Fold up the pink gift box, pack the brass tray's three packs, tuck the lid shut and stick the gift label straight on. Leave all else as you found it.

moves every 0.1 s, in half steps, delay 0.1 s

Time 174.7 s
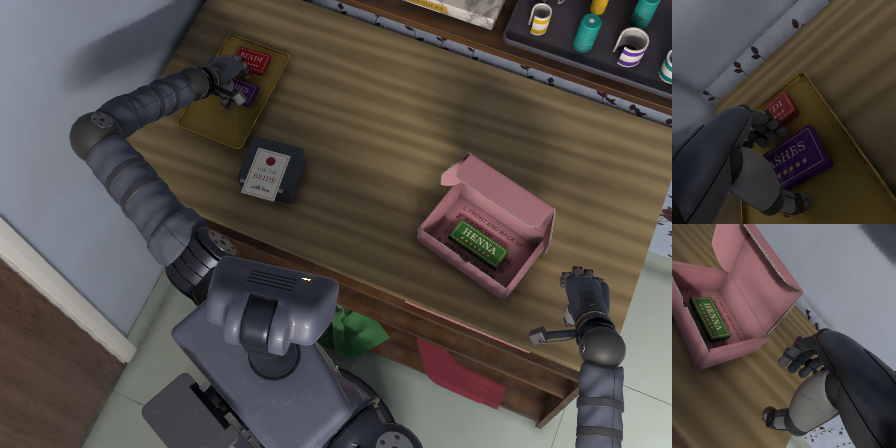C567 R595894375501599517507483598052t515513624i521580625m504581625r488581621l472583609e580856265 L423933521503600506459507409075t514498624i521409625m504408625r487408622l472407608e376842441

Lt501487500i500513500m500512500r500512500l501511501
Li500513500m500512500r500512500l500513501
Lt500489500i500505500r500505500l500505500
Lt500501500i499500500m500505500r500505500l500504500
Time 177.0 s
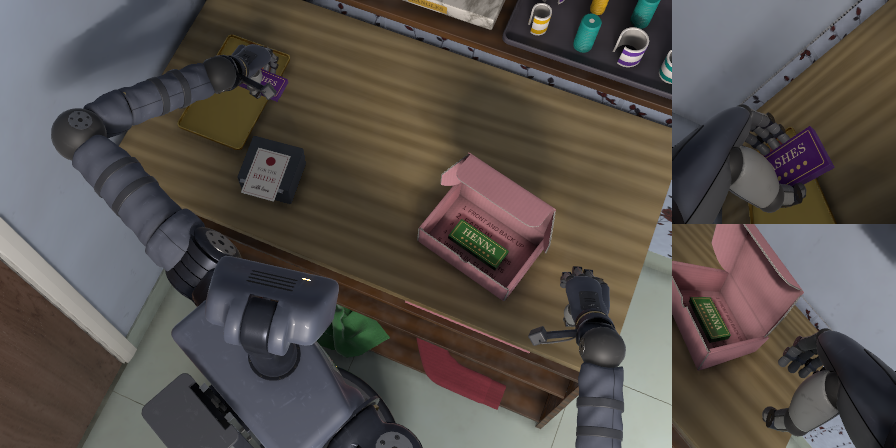C567 R595894375501599517507483598052t515513624i521580625m504581625r488581621l472583609e580856265 L447905507504600508455508411050t515487625i521422625m504422625r488421621l473426609e372831436

L607500435500506500500
L607500435502506499500
L607500435501508498500
L607500433501508498500e560578534
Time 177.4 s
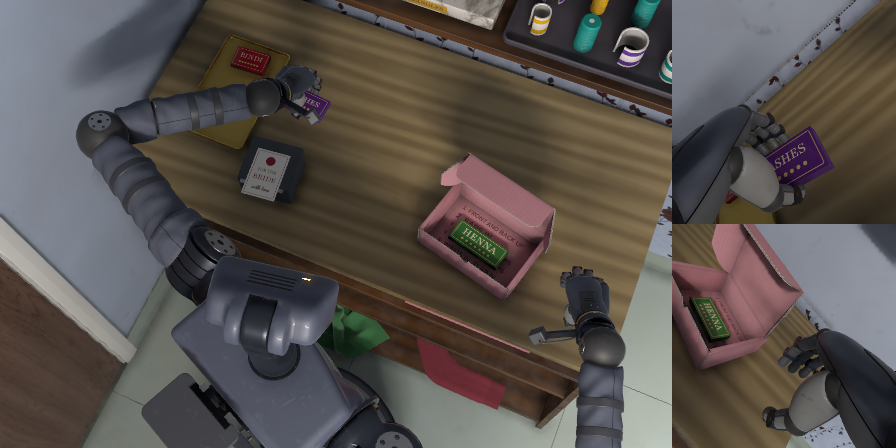C567 R595894375501599517507483598052t515513624i521580625m504581625r488581621l472583609e580856265 L471905493505600508451510414050t515487625i521422625m504422625r488421621l473426609e378844443

L606502429502506499500e573578533
L603500426502506499500e582578528
L597502421500508500500e589570522
L591500414500508500500e591562518
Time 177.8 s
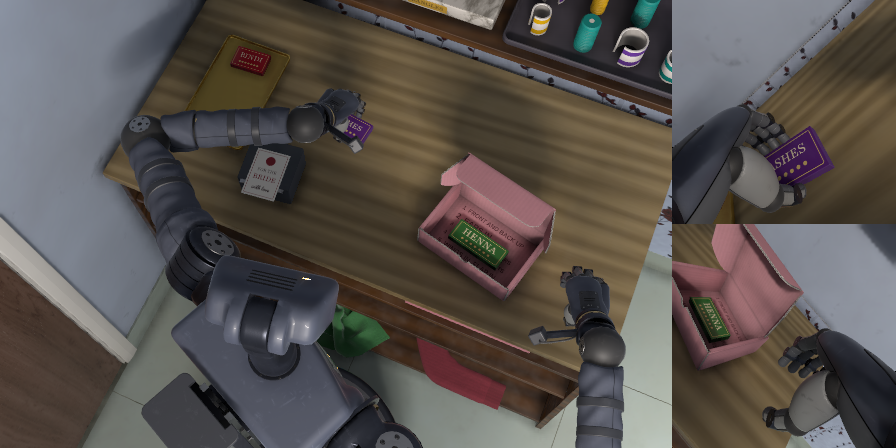C567 R595894375501599517507483598052t515513624i521580625m504581625r488581621l472583609e580856265 L494905477506599509446511416050t515487625i521422625m504422625r488421621l473426609e393861450

L588500409501506498500e596560510
L578500401501506498500e596554504
L567500394502506499500e595546498
L558500388502506499500e595542492
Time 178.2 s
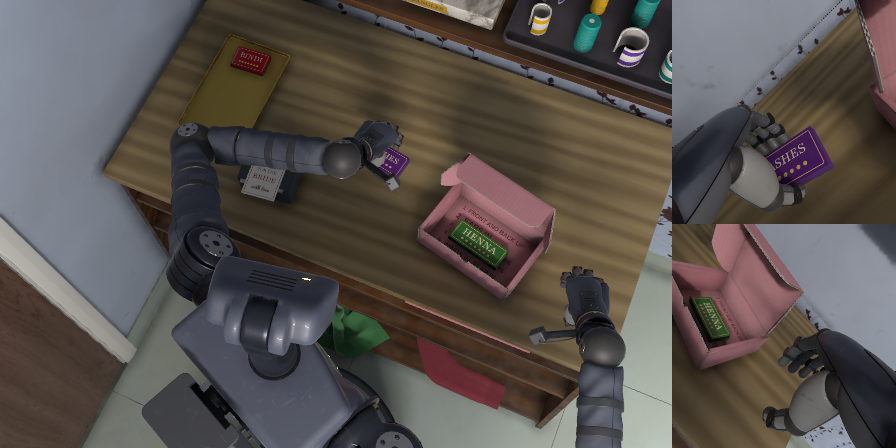C567 R595894375501599517507483598052t515513624i521580625m504581625r488581621l472583609e580856265 L512904457508599510443513419050t515487625i521422625m504422625r488421621l473426609e414874452

L551500386500506500500e595540484
L548500384500506500500e599538476
L544500389502506499500e596532473
L526500431
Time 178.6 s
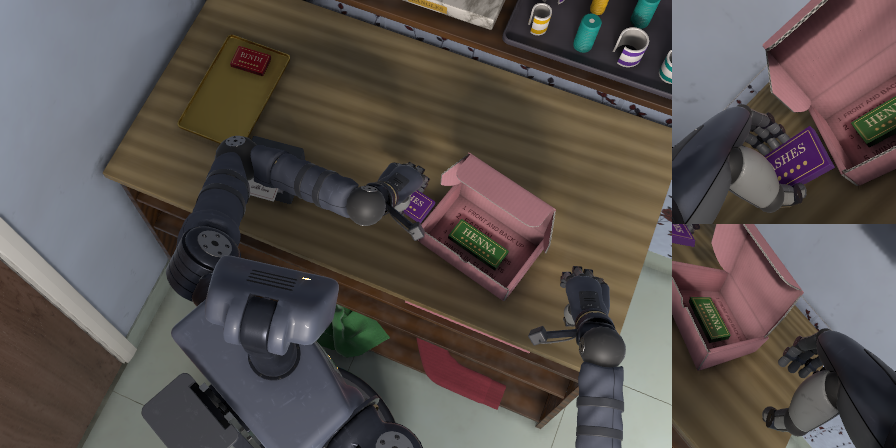C567 R595894375501599517507483598052t515513624i521580625m504581625r488581621l472583609e580856265 L523905432508599511439514422050t515487625i521422625m504422625r488421621l473426609e435883449

L509498477500502500500
L498500501
hold
hold
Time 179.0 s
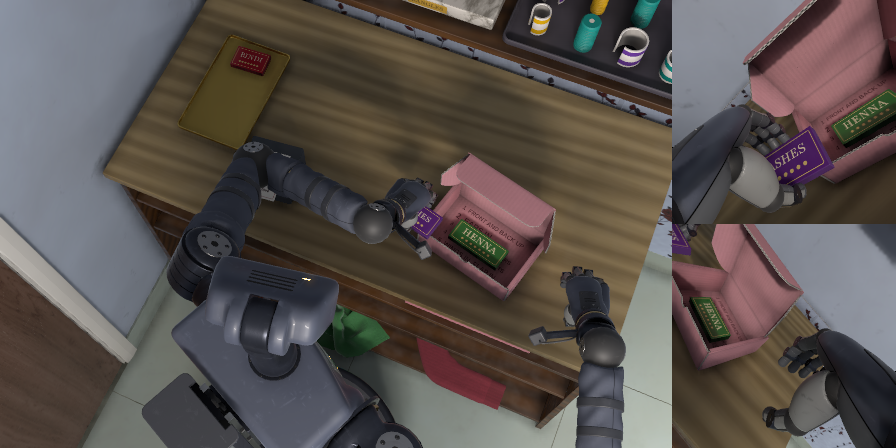C567 R594894375501599517507483598052t515513624i521580625m504581625r488581621l472583609e580856265 L525904426509599511438514423050t515487625i521422625m504422625r488421621l473426609e443885447

hold
L537500482
L573502462501500498500
L589502454
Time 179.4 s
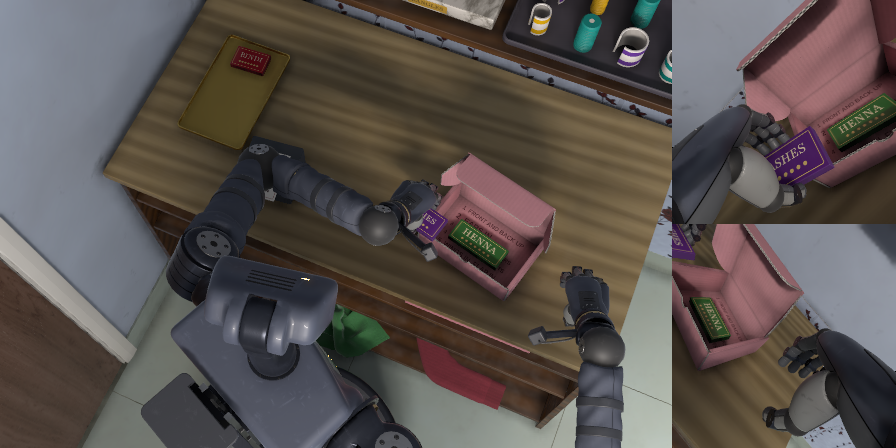C567 R594894375501599517507483598052t515513624i521580625m504581625r488581621l472583609e580856265 L530904424509599511438514423050t515487625i521422625m504422625r488421621l473426609e446886446

L589500454503500497500
L587502461e583492462
L584508474e571488465
L576524505496500501500e545492474
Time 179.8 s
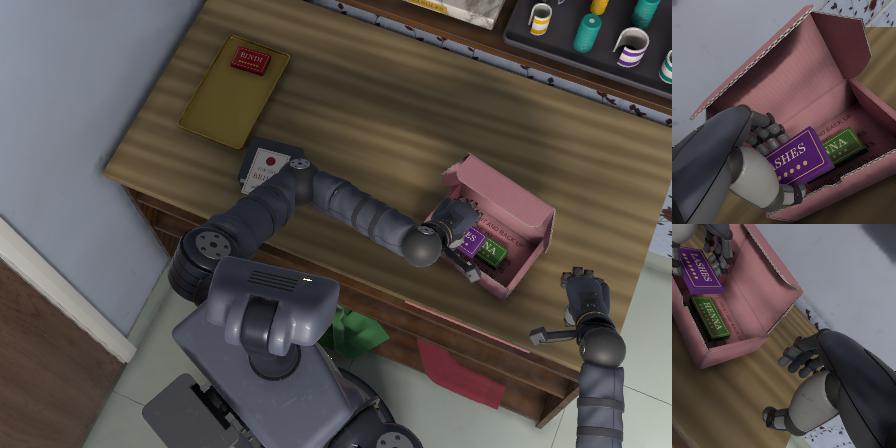C567 R595894375501599517507483598052t515513624i521580625m504581625r488581621l472583609e580856265 L550905415510599513438516423050t515487625i521422625m504422625r488421621l473426609e466886437

L562540531493500504500e519496487
L538556534493500506500
L516568521493500504500
L504572509493500504500
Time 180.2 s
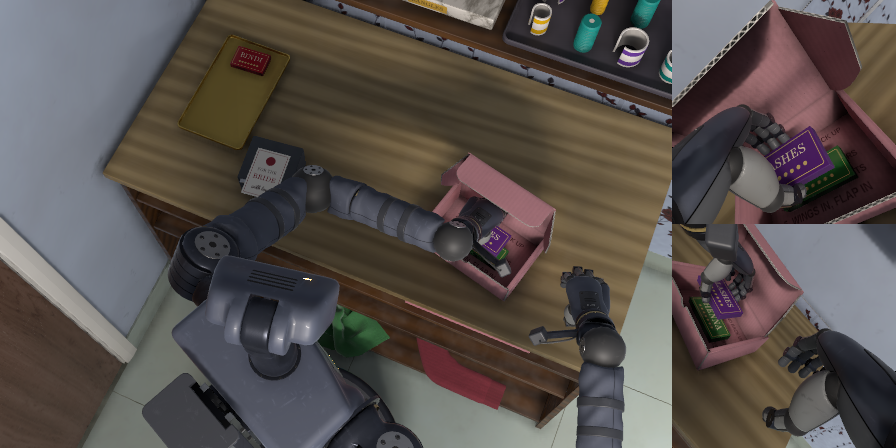C567 R595894375501599517507483598052t515513624i521580625m504581625r488581621l472583609e580856265 L562915419506599509438510422050t515487625i521422625m504422625r488421621l473426609e473886433

L502566506495500503500
L501550502
L498534501t500491499i500505500m501503500
L498516501t500497500i500502500m500501500r500501500
